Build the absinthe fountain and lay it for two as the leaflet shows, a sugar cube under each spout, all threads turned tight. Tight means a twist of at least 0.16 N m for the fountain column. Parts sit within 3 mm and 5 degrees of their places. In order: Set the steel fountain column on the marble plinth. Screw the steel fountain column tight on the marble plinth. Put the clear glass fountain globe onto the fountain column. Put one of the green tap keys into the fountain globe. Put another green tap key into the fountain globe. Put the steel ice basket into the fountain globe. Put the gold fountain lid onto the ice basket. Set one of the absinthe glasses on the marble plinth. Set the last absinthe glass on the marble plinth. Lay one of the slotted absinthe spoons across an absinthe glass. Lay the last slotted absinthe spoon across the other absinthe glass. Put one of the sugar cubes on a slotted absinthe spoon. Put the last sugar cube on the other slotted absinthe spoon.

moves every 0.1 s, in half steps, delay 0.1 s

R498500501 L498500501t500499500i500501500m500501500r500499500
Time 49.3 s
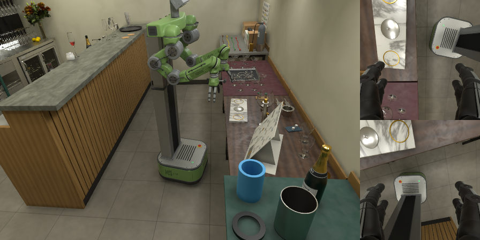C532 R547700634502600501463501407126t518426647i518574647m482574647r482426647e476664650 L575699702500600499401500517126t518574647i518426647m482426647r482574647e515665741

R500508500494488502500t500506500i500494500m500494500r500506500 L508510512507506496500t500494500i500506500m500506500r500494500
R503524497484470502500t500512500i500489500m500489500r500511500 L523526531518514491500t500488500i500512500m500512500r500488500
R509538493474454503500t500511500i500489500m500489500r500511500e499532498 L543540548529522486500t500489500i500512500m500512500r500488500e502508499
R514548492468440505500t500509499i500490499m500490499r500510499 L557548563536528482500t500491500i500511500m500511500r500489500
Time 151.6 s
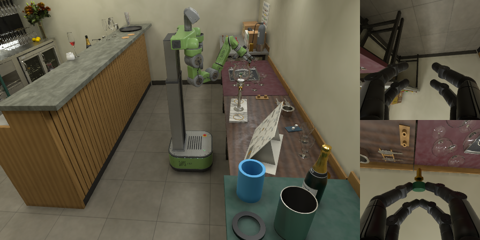C532 R639670741574567502497501600018t519481646i518516646m482504646r482493646e551687711 L540729923525571566406500535042t518529647i518471647m482472646r482528646e526714811

R447430557500476500500
R447432559500474500500
R449436561500474500500
R449440565500474500500
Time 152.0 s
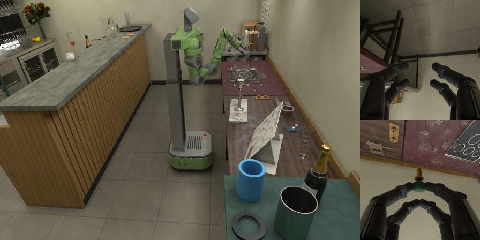C532 R628655754573567515479501598018t519481646i518516646m482504646r482493646e551678717 L540729923525571566406500535042t518529647i518471647m482472646r482528646e526714811

R449442567500472500500
R453446564500474500500
R457452560502476500500
R463462552502478500500
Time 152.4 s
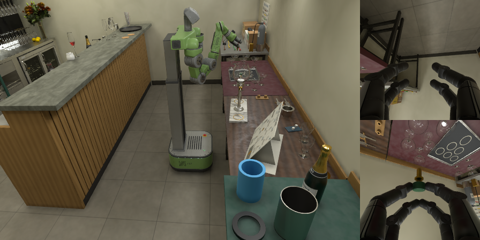C532 R617643769568567528460502592018t519481646i518516646m482504646r482493646e549668723 L540729923525571566406500535042t518529647i518471647m482472646r482528646e526715811

R470472542500482500500
R483482523500490500500
hold
hold
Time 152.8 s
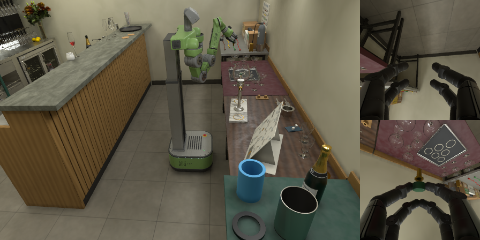C532 R611637778564567536449502586018t519481646i518516646m482504646r482493646e547662726 L540729923525571566406500535042t518529647i518471647m482472646r482528646e526715811

hold
hold
hold
B500498500
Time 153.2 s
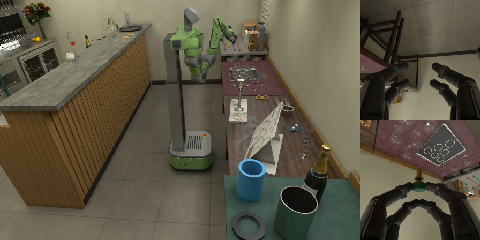C532 R611637778564567537449501586018t519481646i518516646m482504646r482493646e547662726 L540729923525571566406500535042t518529647i518471647m482472646r482528646e526715811

B502494500
B504488500
B506481500
B508474499
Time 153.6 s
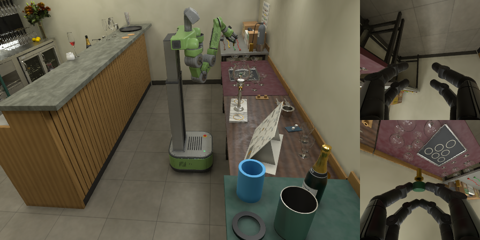C532 R612637775564567537449502586018t519481646i518516646m482504646r482493646e548662724 L540729920525571566406500535042t518529647i518471647m482472646r482528646e526715808

B510467499
B511462499
B513457499
B514452499
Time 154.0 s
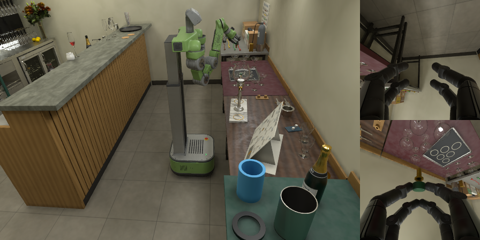C532 R614637759564567537449501586018t519481646i518516646m482504646r482493646e550662710 L543728904525571566406500535042t518529647i518471647m482472646r482528646e529715794

B516447499
B517443499
B519439499
B519436499
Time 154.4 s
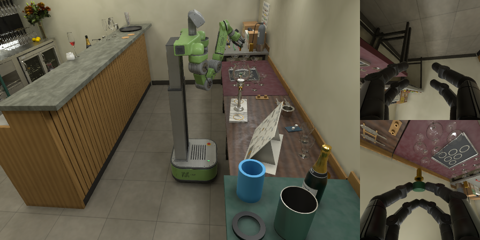C532 R618637735564567536450501586018t519481646i518516646m482504646r482493646e554662687 L548729881525571566406500535042t518529647i518471647m482472646r482528646e533715771

B520433499
B520431499
B521430499
B521430499
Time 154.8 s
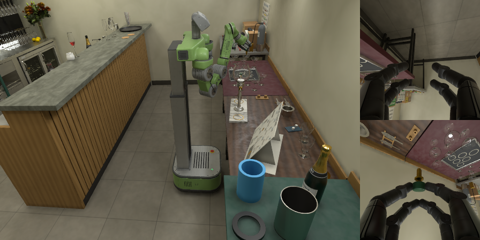C532 R623637705565567536450501587018t519481646i518516646m482504646r482493646e559662657 L553729850525571566406500535042t518529647i518471647m482472646r482528646e538715742

B521430498
B521431498
B521432499
B520433499
